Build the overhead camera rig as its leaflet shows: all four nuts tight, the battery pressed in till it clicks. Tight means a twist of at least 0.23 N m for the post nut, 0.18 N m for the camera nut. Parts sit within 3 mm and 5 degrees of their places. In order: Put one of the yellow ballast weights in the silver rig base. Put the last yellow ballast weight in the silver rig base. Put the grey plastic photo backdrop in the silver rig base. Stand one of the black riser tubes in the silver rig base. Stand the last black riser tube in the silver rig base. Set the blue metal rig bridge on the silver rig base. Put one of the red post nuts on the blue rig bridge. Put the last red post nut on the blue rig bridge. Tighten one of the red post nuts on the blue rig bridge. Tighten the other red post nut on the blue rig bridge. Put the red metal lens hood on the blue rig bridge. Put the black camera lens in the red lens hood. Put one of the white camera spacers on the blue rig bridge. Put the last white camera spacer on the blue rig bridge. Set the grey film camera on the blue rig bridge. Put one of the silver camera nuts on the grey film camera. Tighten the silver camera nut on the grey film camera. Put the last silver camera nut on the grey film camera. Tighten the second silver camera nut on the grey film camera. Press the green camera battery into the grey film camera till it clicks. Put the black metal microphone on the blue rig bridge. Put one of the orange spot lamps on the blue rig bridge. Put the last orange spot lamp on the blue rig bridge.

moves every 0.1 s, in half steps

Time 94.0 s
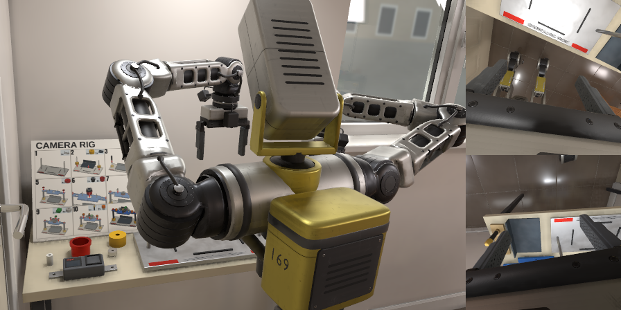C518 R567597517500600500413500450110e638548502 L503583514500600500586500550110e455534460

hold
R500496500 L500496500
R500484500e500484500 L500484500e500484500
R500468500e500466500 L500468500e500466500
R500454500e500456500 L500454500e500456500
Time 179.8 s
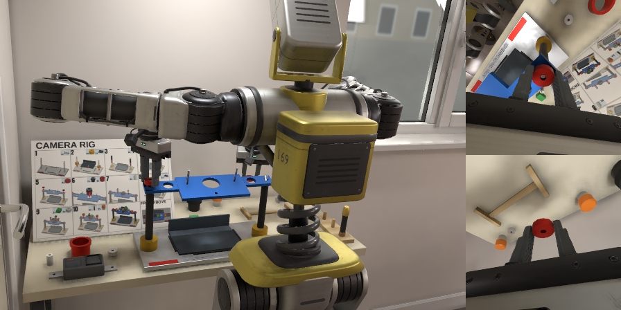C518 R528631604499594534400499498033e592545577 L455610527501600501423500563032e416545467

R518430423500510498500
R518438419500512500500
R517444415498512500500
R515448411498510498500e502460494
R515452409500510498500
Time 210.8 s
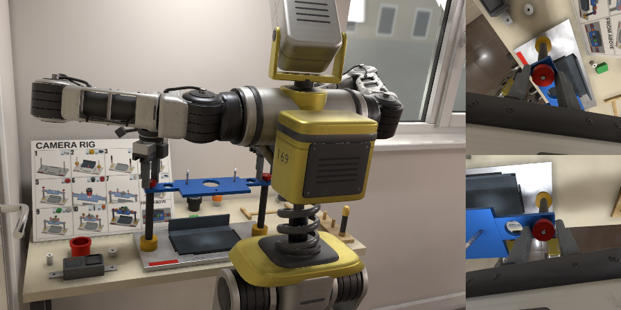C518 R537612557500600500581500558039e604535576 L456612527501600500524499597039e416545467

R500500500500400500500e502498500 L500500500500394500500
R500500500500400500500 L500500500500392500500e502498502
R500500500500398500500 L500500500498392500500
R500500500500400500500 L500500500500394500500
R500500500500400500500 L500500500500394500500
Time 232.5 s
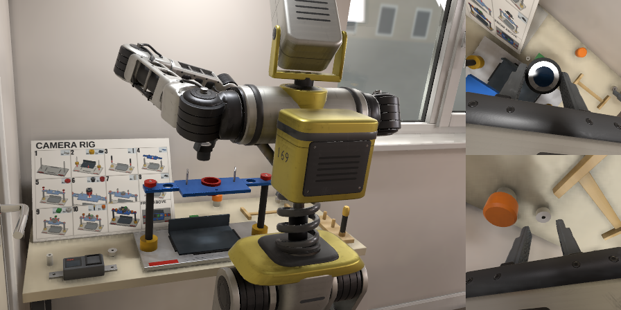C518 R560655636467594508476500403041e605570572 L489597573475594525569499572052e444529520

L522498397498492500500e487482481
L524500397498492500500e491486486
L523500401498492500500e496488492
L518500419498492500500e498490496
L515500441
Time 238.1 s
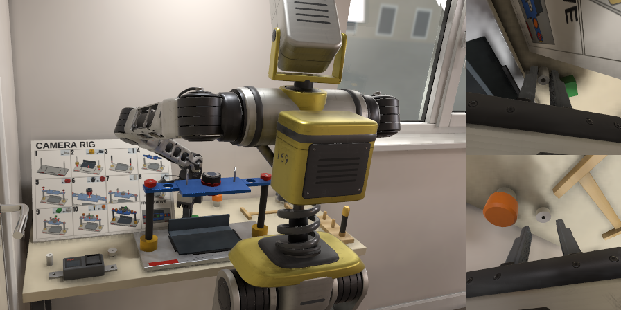C518 R560655636467594508476500403041e606571573 L479662570500600500516500599020e446569519

L500500500502500500489
L500500500
hold
hold
hold
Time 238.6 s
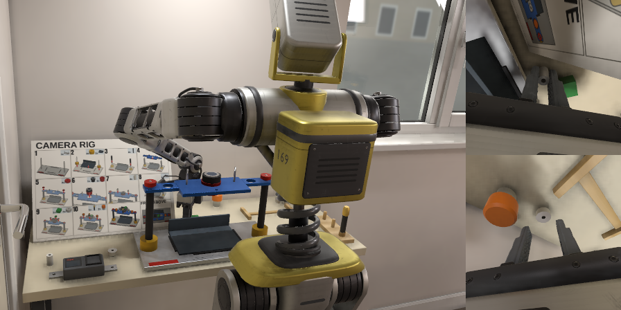C518 R560655636467594508476500403041e606571573 L479662570500600501516499599015e446569519

hold
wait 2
L502476498
L504448498
L510424493
L517410487
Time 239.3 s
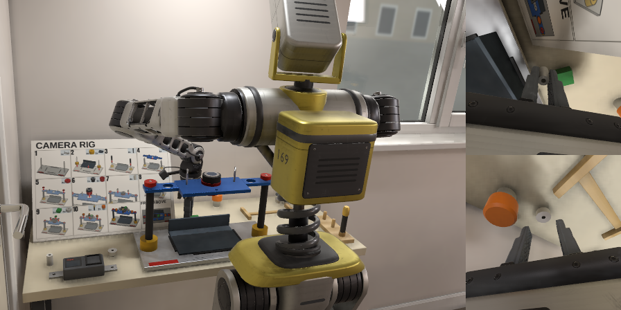C518 R560655636467594508476500403041e606571573 L479655570500600501516499599015e442563518

L521402487
L521400485
L527402483e488442495
L533406478e494444500
L541412474
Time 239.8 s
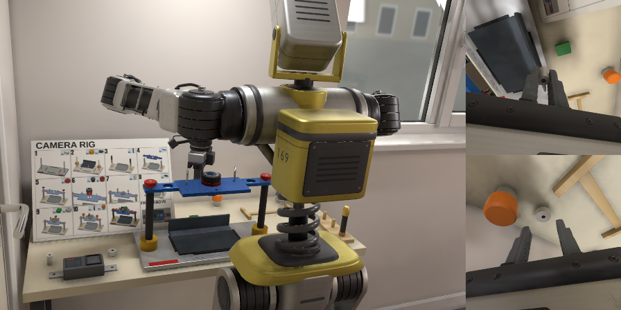C518 R559655636467594508476500403041e605571573 L487625565500600501516499599015e438547516

L546416467
L554420463
L560428459
L564432458
L562436461
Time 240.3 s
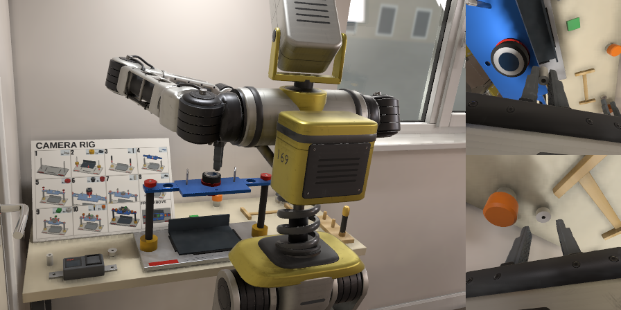C518 R560655636467594508476500403041e606571573 L502604554500600501516499599015e441536518

L550450467
L535466476
L519482487
hold
L500500500
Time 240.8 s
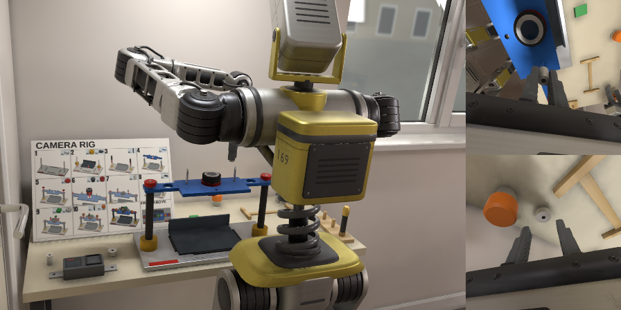C518 R560655636467594508476500403041e606571573 L511595549500600501516499599015e445532520

hold
L502502500
L512510499
L520518499
L514520499
L504518500
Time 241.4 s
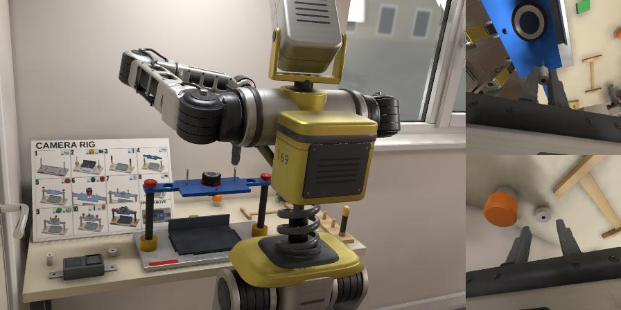C518 R560655636467594508476500403041e606571573 L513598549500600501516500599015e447533523

L500522498e502502502
L500526500e504504504
L500528502e500516504
L500532500e500518504
L500532500
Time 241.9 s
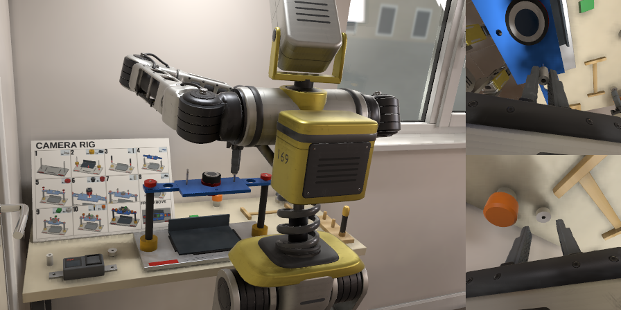C518 R560655636467594508476500403041e606571573 L514606549500600500516500599015e448536524

L500530500
L500524500
L500518500
hold
hold
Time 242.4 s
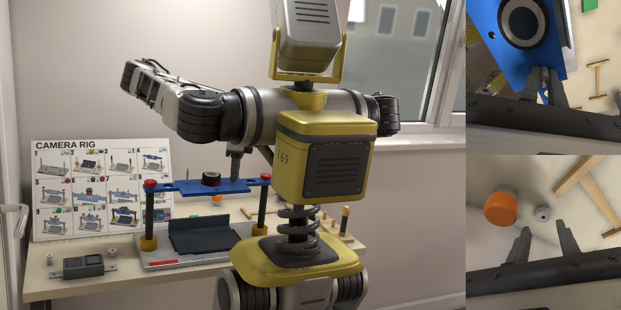C518 R560655635467594508476500403041e606571573 L514611549500600501516499599015e448539524

hold
L500504500500500500514
L500504500500500500512
hold
hold
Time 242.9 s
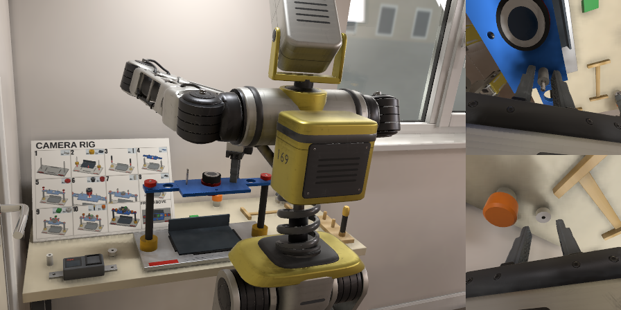C518 R560655636467594508476500403041e606571573 L514612549500600501516499599027e448539524

L500488500
L500466500
L498448500
L498440498
L486452495
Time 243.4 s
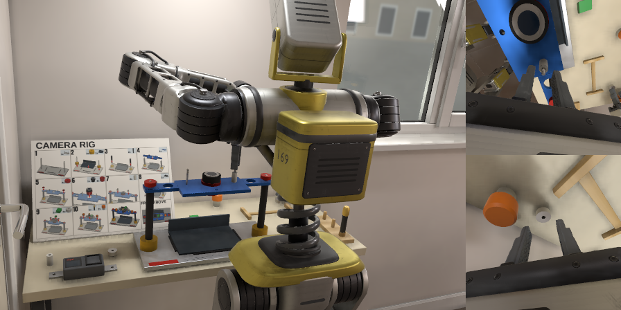C518 R560655636467594508476500403041e606571573 L513600548500600501516499599027e447534523

L463472486
L437488477
L414496469
L402500463e427502418
L400502461e431504408
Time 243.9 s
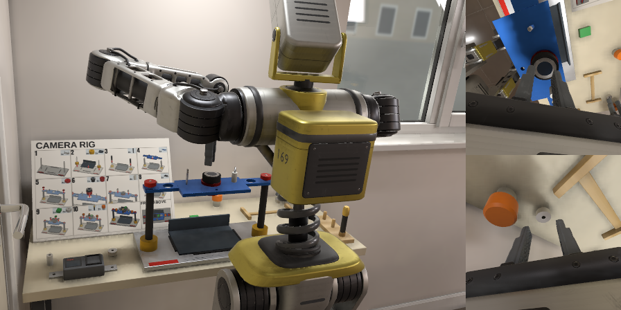C518 R560655636467594508476500403041e605571573 L492597541500600501516499599027e432533507

L400502461500500500504e441508401
L400500463
L400498463498500500497
L400500461
L400502461
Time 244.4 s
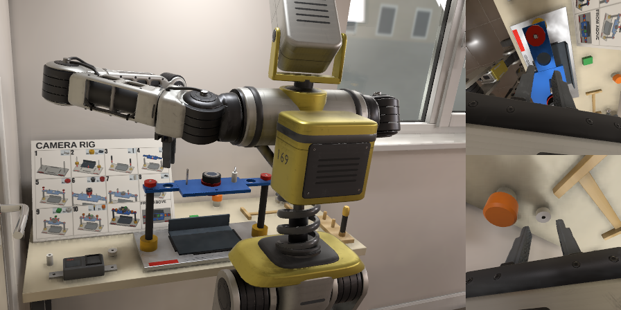C518 R560655636467594508476500403041e606571573 L464598530501600500516499599028e418537477

L398500463
L398500463
L400500463
L400506461500500502504
L400512463
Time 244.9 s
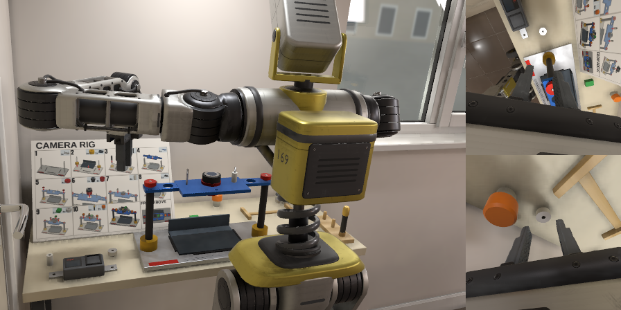C518 R560655636467594508476500403041e606571573 L439598520501600501516499599032e417544451

L404528465498500502497
L412546469
L422564472
L435578476
L443588479
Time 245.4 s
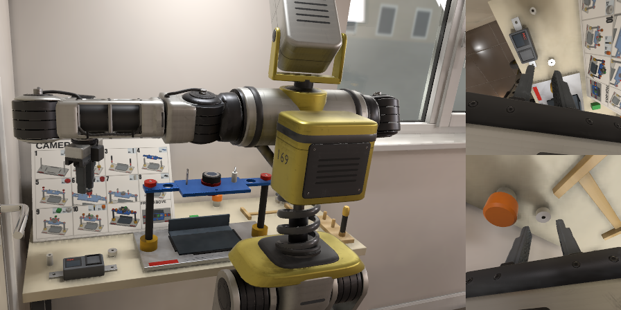C518 R560655635467594508476500403041e606571573 L415615511500600500516500599029e420548440

L449592481
L451592483502500500505
L451592483
L449592481500500500497
L449590483e488508543
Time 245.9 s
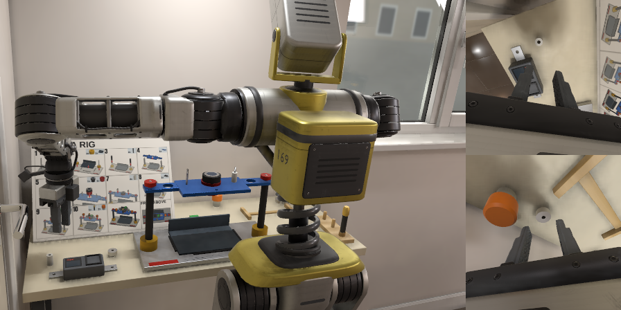C518 R560655636467594508476500403041e606571573 L401641505501600500516500599031e419549444

L457580484e488506543
L467562488e494510536
L478536493e497514522
L492514496
hold
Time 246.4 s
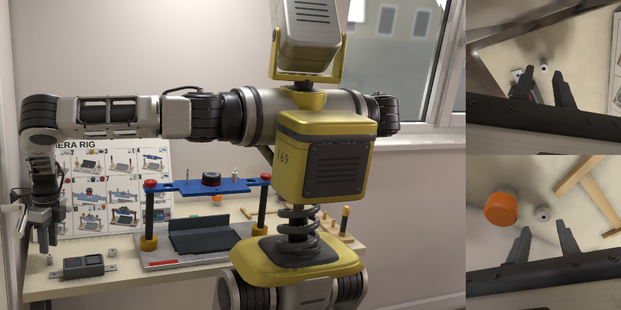C518 R560655636467594508476500403041e606571573 L394652503501600500516500599031e417552452

L500500502
hold
hold
hold
L502524500
L504546500
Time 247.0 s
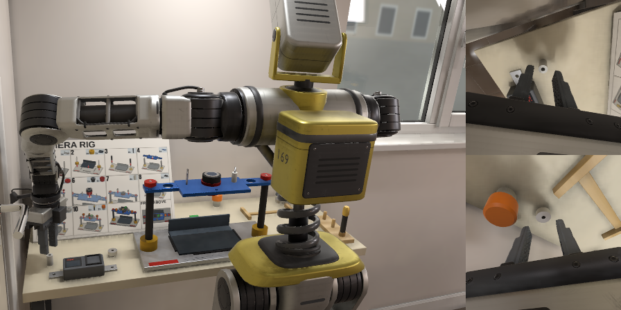C518 R560655636467594508476500403041e605571573 L394653503500600500516500599031e417552454

L502546498
L500534500
L500520500500500502500
hold
hold
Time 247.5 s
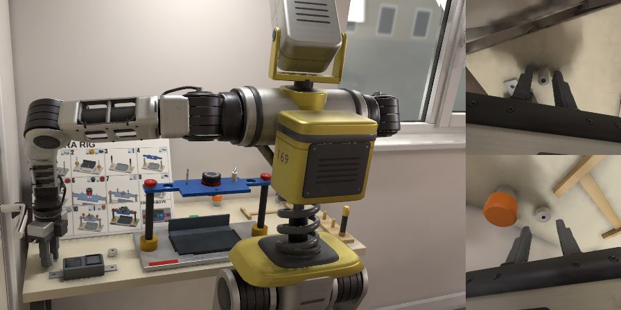C518 R560655636467594508476500403041e605571573 L395662503500600500516500599031e417555458

hold
L500500500500500500477
hold
hold
hold
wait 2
